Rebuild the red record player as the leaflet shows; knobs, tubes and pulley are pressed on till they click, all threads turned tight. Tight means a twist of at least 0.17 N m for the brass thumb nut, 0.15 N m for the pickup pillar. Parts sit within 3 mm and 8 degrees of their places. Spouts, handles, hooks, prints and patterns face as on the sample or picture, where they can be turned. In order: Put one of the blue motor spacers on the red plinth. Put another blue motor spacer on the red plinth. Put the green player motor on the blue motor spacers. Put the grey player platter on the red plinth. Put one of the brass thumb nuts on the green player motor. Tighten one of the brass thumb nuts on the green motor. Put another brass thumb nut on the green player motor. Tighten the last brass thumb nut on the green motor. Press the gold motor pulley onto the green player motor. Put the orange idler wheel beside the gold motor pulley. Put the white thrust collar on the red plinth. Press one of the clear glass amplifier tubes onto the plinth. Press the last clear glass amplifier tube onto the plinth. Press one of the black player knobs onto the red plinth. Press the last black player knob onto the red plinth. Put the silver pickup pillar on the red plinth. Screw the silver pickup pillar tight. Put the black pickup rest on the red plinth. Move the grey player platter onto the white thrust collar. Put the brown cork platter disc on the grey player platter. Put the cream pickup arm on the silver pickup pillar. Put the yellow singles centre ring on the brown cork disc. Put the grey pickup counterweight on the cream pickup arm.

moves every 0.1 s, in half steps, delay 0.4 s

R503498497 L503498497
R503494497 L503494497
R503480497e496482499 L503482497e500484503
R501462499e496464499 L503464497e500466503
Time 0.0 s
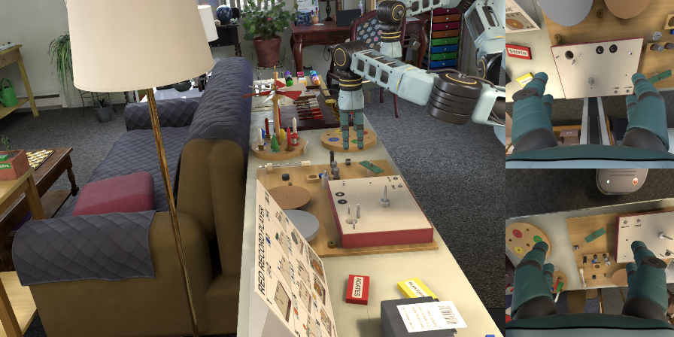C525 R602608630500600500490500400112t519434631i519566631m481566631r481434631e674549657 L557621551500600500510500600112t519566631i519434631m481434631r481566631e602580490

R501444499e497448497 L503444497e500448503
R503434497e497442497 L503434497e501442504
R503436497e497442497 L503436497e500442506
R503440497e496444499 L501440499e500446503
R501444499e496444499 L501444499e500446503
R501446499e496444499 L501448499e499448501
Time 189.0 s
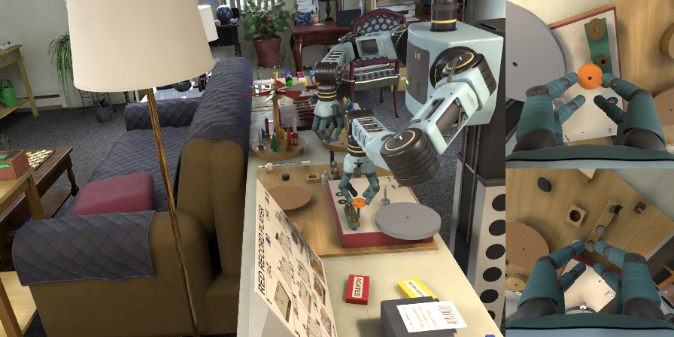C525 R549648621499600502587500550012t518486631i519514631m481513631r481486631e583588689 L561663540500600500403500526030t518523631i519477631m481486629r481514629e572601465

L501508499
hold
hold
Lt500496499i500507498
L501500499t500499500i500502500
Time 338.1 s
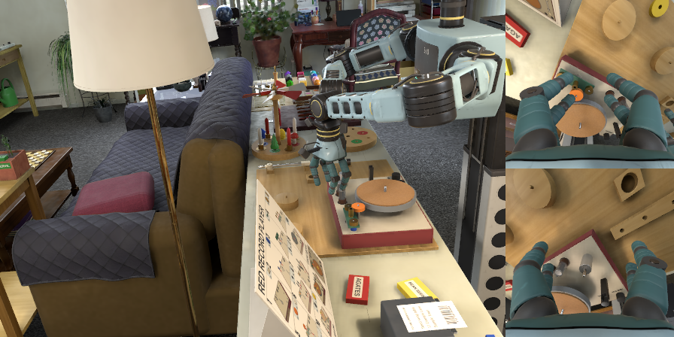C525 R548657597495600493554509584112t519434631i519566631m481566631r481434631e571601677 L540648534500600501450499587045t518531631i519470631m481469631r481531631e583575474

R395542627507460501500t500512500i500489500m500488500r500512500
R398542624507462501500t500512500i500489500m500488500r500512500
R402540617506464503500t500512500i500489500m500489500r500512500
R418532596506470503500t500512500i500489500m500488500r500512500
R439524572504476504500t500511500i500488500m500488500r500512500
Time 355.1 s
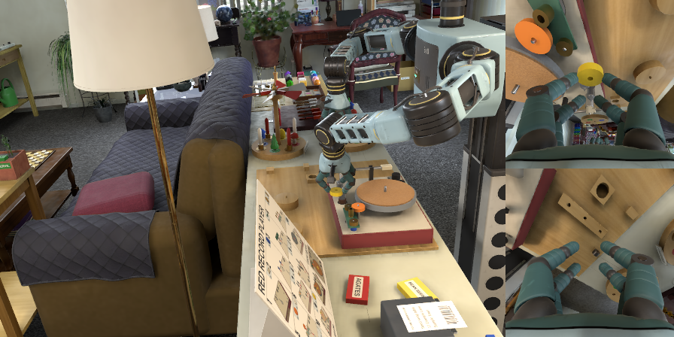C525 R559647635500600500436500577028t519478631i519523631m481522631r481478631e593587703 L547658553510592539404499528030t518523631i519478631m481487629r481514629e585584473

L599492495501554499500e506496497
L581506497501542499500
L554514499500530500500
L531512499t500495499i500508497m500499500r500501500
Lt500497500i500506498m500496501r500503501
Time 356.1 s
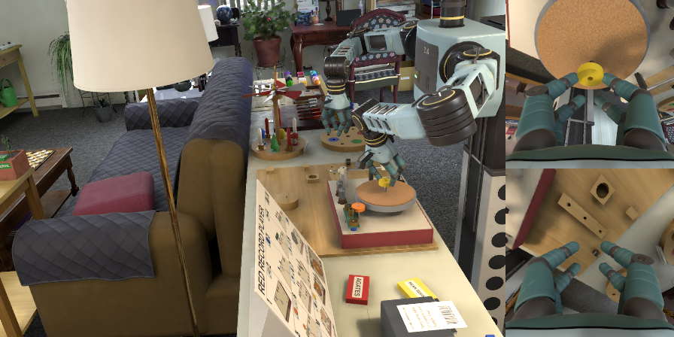C525 R559647635500600500436500577028t519478631i519523631m481522631r481478631e593587703 L584654551533592523443499582030t518524631i519478631m481486629r481515629e590583469

L501502501
L500506503500500497500
L500510506
L501512504
L503512503
L503512500
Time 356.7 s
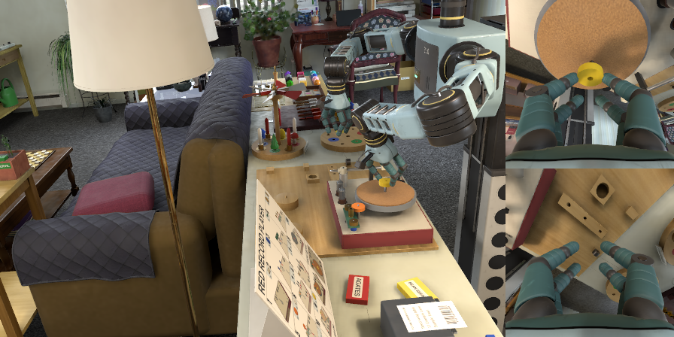C525 R559647635500600500436500577028t519478631i519523631m481522631r481478631e593587703 L584654551533592523443500582030t518524631i519477631m481483630r481517630e590583469

L503512500
L503512500
L501512501
L500512500
L500512500
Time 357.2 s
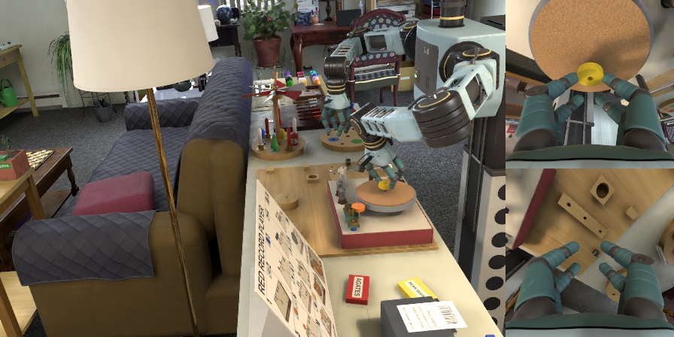C525 R559648635500600500436500577028t519478631i519523631m481522631r481478631e593587703 L584656552534591523443500582030t518524631i519477631m481483630r481517630e589584470

L503512500
L503512500
hold
hold
L503500500
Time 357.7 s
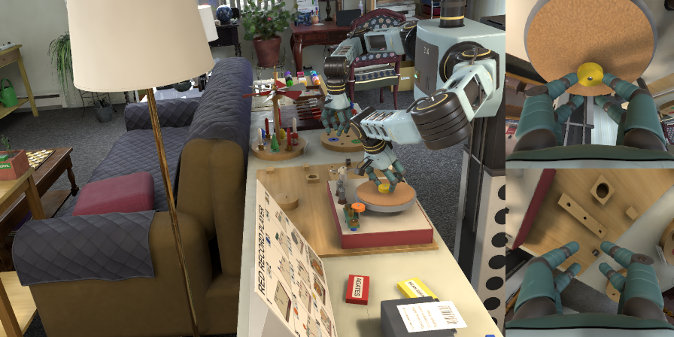C525 R559647635500600500436500577028t519478631i519523631m481522631r481478631e593587703 L584659552534591523443500582030t518524631i519477631m481483630r481517630e588585470

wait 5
L501498499t500498500i500504499
R501500501500502500500t500498500i500502500m500502500r500498500 Lt500499500i500501500
R500510508500510500500 L501496499t500501500i500499500m500499500r500501500
R496526518500522500500 L499494499499498501500t500503500i500496500m500496500r500504500
R491548536500542500500 L489488492496498507500t500505500i500495500m500493501r500507501
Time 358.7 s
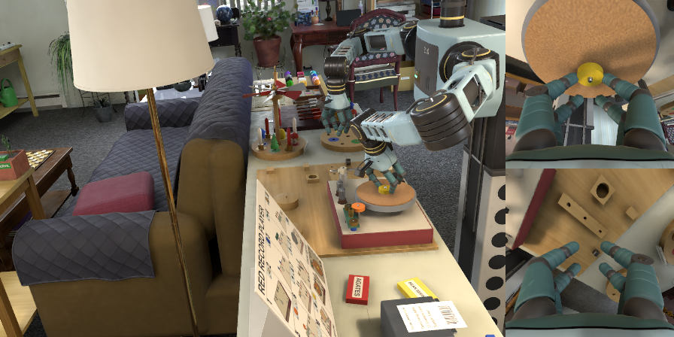C525 R559647635500600500436500577028t519478631i519523631m481522631r481478631e593587703 L584660552534591523443500582030t518524631i519477631m481483630r481517630e588586470

R487568551500560500500 L471482481490500513500t500506500i500494500m500490501r500510501
R484584563501572501500 L445470461482500524500t500503500i500496500m500491501r500509501
R483594567501578501500 L423460448477500533500r500507501
R486594558501570501500 L408452437473500540500m500496500
R490592548501556501500 L405452434473500543500
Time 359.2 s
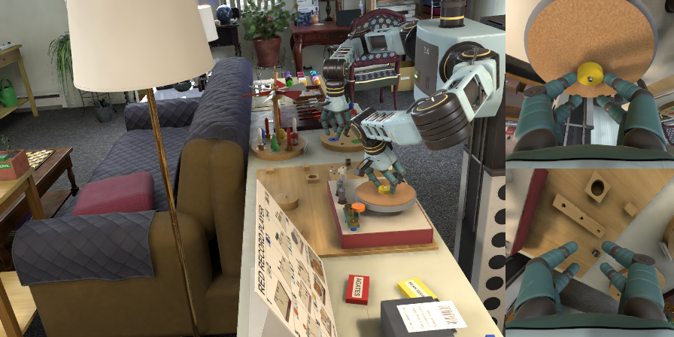C525 R559650637500600500442500581032t519476631i519524631m481524631r481476631e595588704 L584659552534591523443500582035t518526631i519475631m481481630r481519630e589585470

R495578531501536501500 L421458444475500537500
R498562517500520503500 L441468457481500529500r500501500
R500536508500510503500 L466480475
R501518501
L494496494497500503500
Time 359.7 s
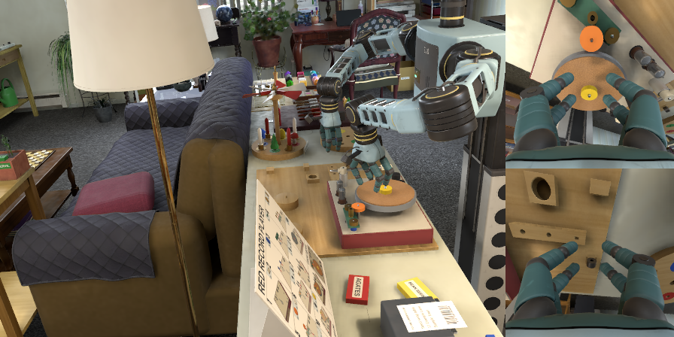C525 R555669649501600500490500600032t519476631i519524631m481524631r481476631e601592706 L568652541512599509443500582044t518530631i519470631m481471631r481529631e591580468

R501500499500500500500
L501500499
hold
hold
B496500500
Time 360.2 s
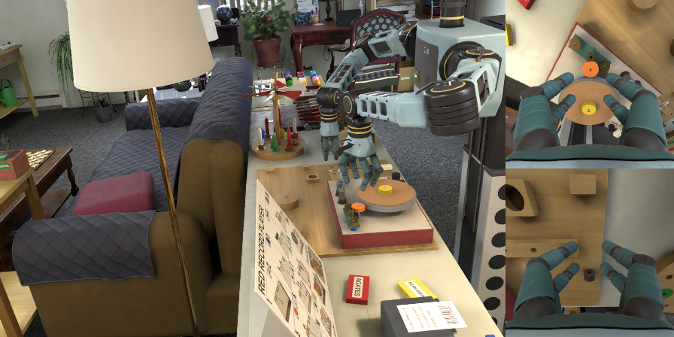C525 R554677652500600500500500600032t519476631i519524631m481524631r481476631e601594706 L560648536500600500443500582044t518530631i519470631m481470631r481530631e592578467

B483500499
B467501499
B456501499
B454502499
R506498500 B463501499
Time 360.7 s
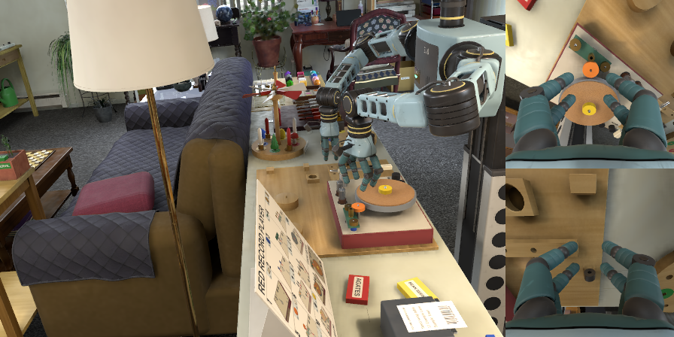C525 R555678652500600500500500600032t519476631i519524631m481524631r481476631e601594706 L560648535500600500443500582044t518530631i519470631m481470631r481530631e592578467

B479501499
hold
hold
hold
hold
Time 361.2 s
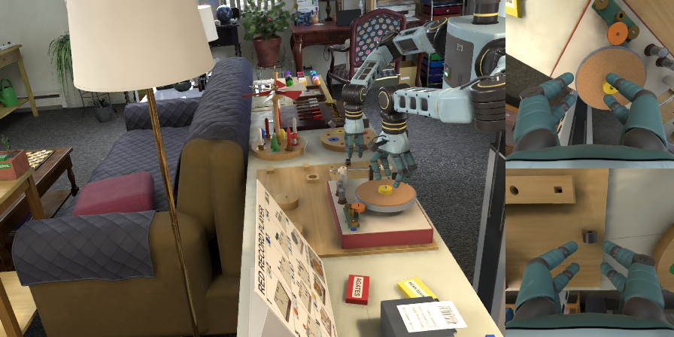C525 R577677651499600500500500600032t519476631i519524631m481524631r481476631e621594705 L583647535499600500443499582044t518530631i519470631m481470631r481530631e611578467

hold
hold
hold
hold
hold
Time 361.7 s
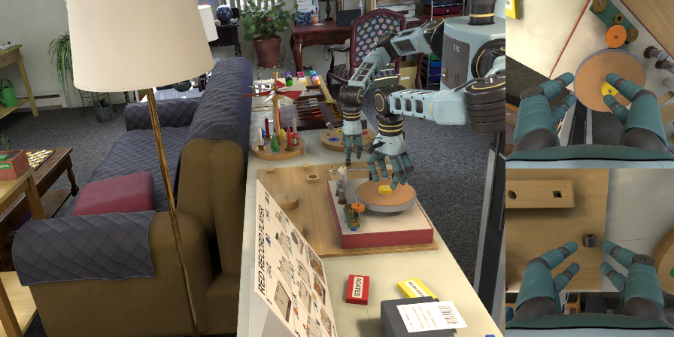C525 R575678652500600500500500600032t519476631i519524631m481524631r481476631e622594705 L580648535500600500443500582044t518530631i519470631m481470631r481530631e612578467

hold
hold
hold
hold
hold
